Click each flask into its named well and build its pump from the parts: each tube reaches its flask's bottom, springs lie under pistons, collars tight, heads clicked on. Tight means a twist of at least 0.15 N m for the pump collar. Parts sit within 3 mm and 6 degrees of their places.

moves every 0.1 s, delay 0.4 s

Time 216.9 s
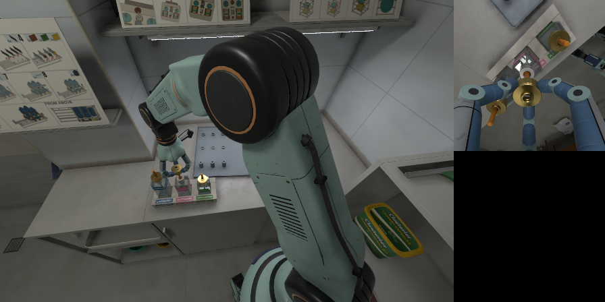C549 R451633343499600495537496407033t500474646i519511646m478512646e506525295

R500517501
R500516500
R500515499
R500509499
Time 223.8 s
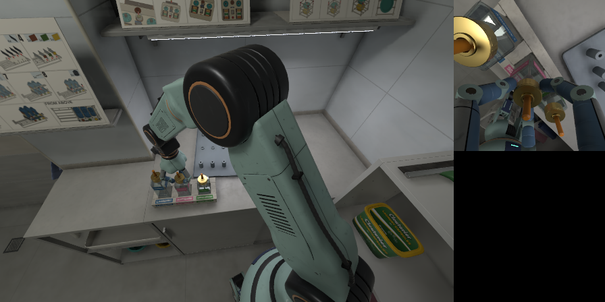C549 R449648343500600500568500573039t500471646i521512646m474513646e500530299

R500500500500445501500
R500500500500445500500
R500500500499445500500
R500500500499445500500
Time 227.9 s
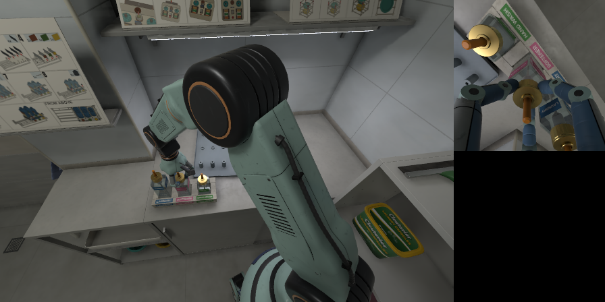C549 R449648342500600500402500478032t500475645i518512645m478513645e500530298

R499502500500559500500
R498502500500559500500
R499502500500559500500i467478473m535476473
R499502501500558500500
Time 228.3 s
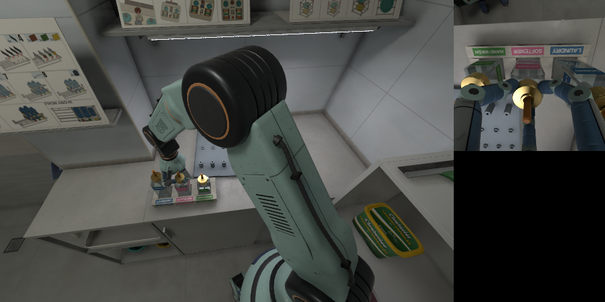C549 R449648342500600500421500562032t500475645i518512645m478513645e499530299

R499502501500558500500
R500502500500559500500
R500502500500559500500
R500502501500559500500
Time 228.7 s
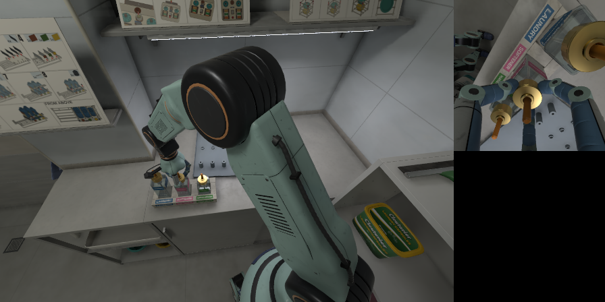C549 R449649343500600500498500600032t500475645i518511645m478512645e499531299

R500502501500559500500
R500502500500559500500
R501502500500559500500
R501502500501559500500
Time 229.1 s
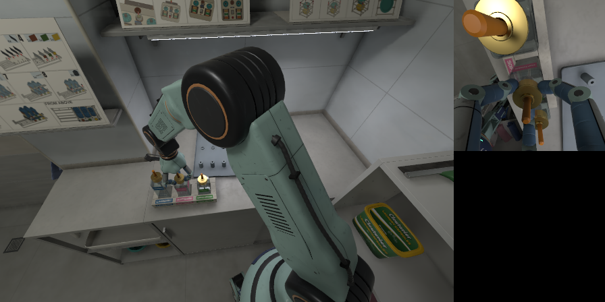C549 R449649343500600500583500555032t500475645i518512645m478512645e499531299

R501502500501554499500
R500502499500534499500
R499502500500512500500
hold
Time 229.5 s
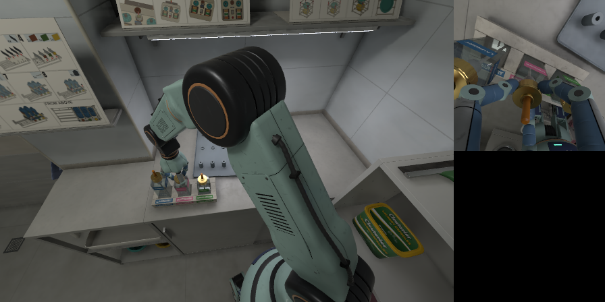C549 R449649343500600500596500470032t500475645i518511645m478512645e500531299

R500502500500500500500
Ri467478475m534475473
Rt500524489i474482483m528481482
Rt500509497i490493496m510492496
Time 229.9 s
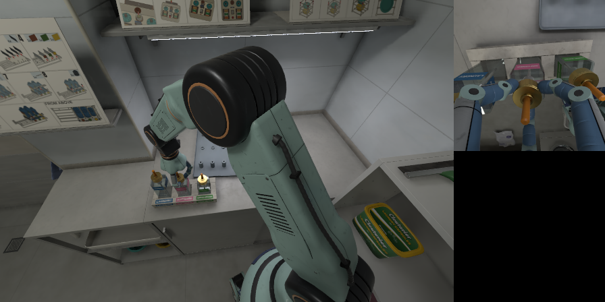C549 R449649343500600500587500452032t500475645i518511645m478512645e500531299

R500501500t500499500i501500500m500501500
R500500500t500497500i502501500m498502500
Ri502501500m498501500
R499500500
R499499499500496500500
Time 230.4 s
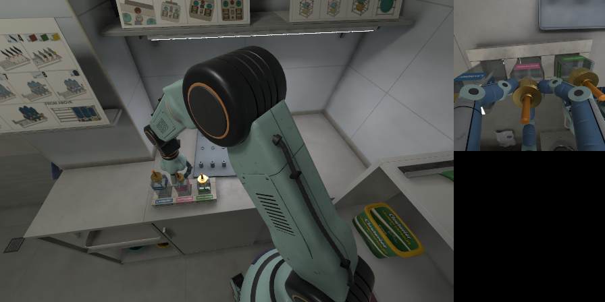C549 R449649343500600500587500451035t500473646i519512646m477513646e500531299

R499499499500477500500
R500500499500456501500
R500500499500447501500t500501500
R500500500500445500500
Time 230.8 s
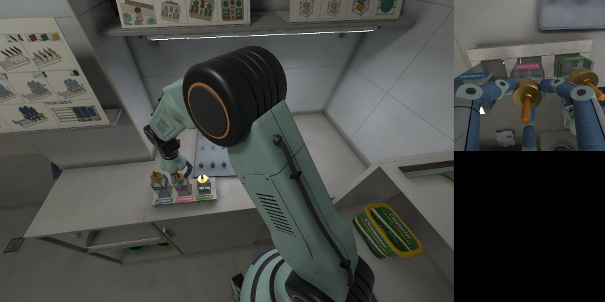C549 R449648343500600500591500458039t500471646i521513646m475514646e500531299

R499500500500445500500
R499500500499446501500
R500500500499446501500
R501500500500446500500
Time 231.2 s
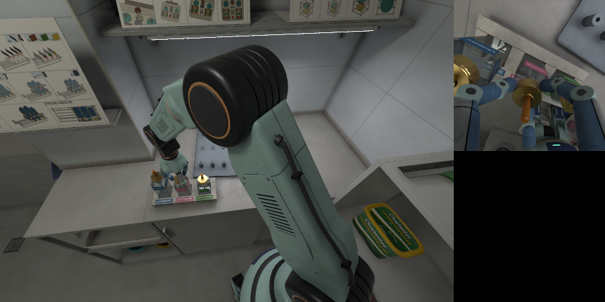C549 R449648343500600500597500525039t500472646i521513646m475514646e500530299

R500500500500446500500
R500500500499446501500
R500500500499446501500
R500500500500446500500
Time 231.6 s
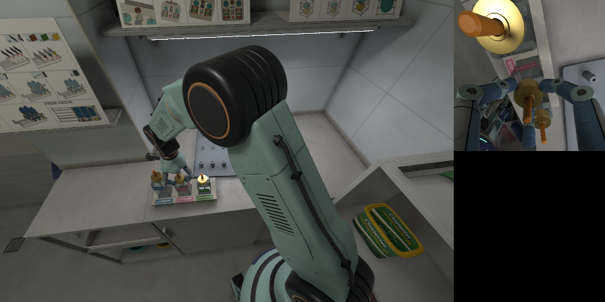C549 R449648343500600500547500588039t500472646i521513646m474514646e500530299

R500500500500445500500
R500500500500445501500i503502500
R500500500500446501500t500499500
R500500500500450500500
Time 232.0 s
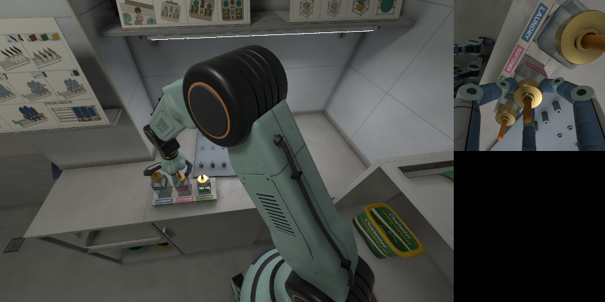C549 R449648343500600500467500595039t500472646i521513646m474514646e500530299

R500500500500468500500
Ri501500500
hold
Rt500503501i498498501m503499501
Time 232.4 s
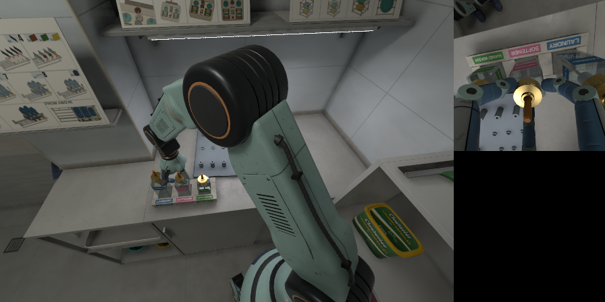C549 R449648343500600500407500536042t500471646i524515646m474514646e500530299

hold
Rt500504501i497498501m503499501
Rt500501500i496497500m504498500
Ri496497500m500500499
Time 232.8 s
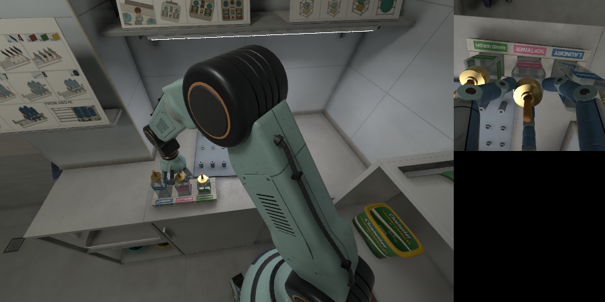C549 R449648343500600500406500533041t500471646i524515646m475514646e500530299

Rt500508497i492495496m509495496
Rt500522491i477487487m524486487
Rt500526487i471484481m530483481
Rm529483482
Rt500524488
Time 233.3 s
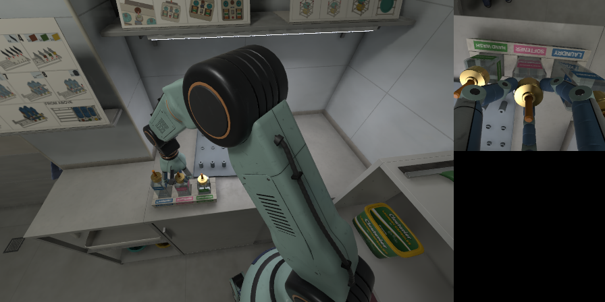C549 R449648343500600500406500533035t500473647i521512647m477513646e500530299

Rt500523489i473483482
hold
hold
R499501500500524500500
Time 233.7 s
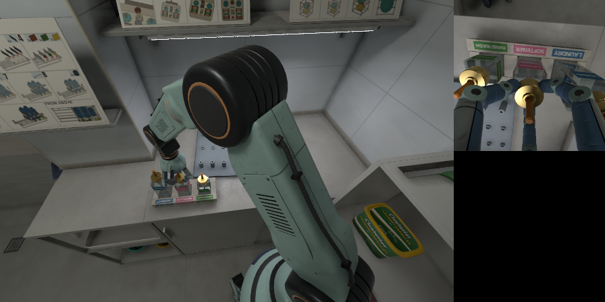C549 R449648343500600500406500533032t500476646i520513646m478513646e500530299

R499502500500548499500
R499502500500557499500t500524487i471482480m531482480
R499503500500557500500t500527485i468480476m534480476
R500503500500557500500t500530483i465478473m537478473
R500502500500557500500t500531482i463478470m538477471
R500502500500557500500
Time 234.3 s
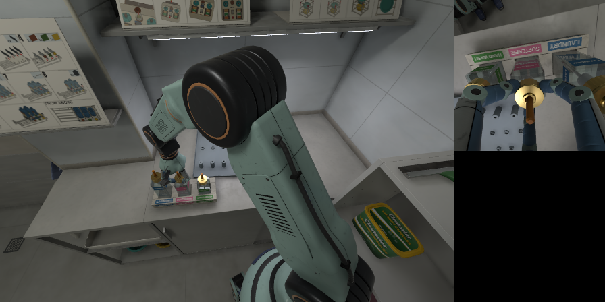C549 R449649343500600500439500579032t500476646i520512646m478513646e499531299

R500502500500555499500
R499502500500541499500
R499502500500528500500
R500502500500522500500
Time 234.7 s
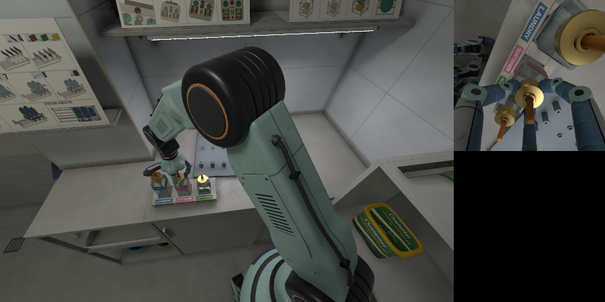C549 R449649343500600500510500600032t500476646i520512646m478513645e499531299

R500502500500521500500
R499502500500521500500
R500502500500520500500
R500502500500520500500
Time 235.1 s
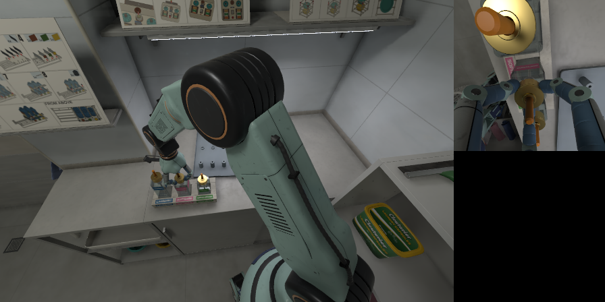C549 R449649343500600500562500579032t500476646i519512645m478513645e499531299

R499502500500520501500i462480471m536475472
R500500500500497500500m533474473
Ri458483470
R499501500500495500500
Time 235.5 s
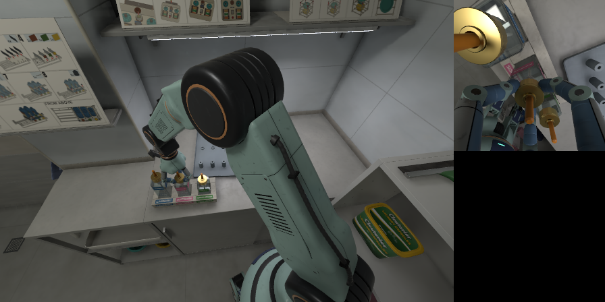C549 R449649343500600500583500556032t500476646i521510646m481514645e499531299

hold
hold
R500501500t500525488i467485480m527481482
R500502500t500509497i488494495m510492496
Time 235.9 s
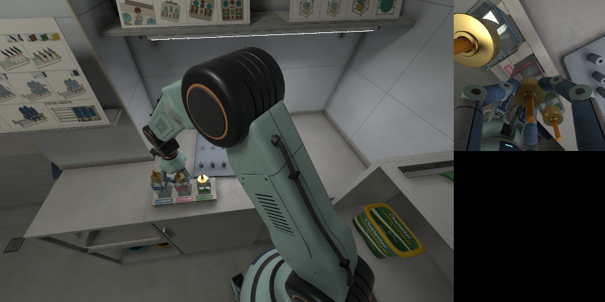C549 R449649343501600500583500555032t500476646i522511646m481514645e499531299

Rt500499500i501500500m499500500
R500503500t500497500i503501500m498501500
Rt500496500i504502500m497502500
hold
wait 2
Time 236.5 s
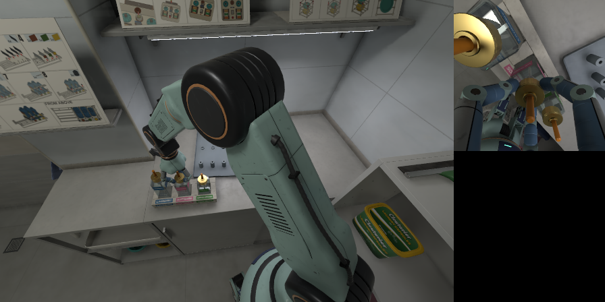C549 R449649343500600500583500556037t500474646i524512646m479515646e499531299

Rt500504501i496500501m501496501
hold
Rt500505500i495499500m502496500
Ri495497500m500499500
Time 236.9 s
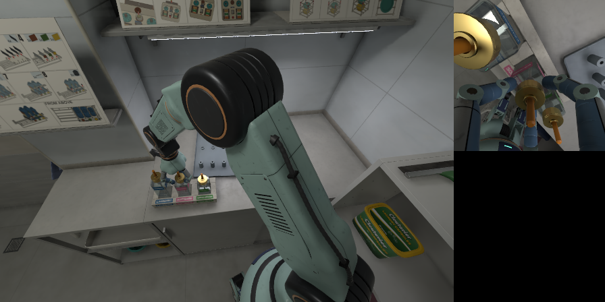C549 R449650343500600500583500555042t500471646i527513646m477517646e499531299

Rt500507497i492496497m507495497
Rt500520491i477487487m523486487
Rt500526487i470483481m531482481
Rt500526487i469482480m531481480
Rt500528484i466481476m533479476
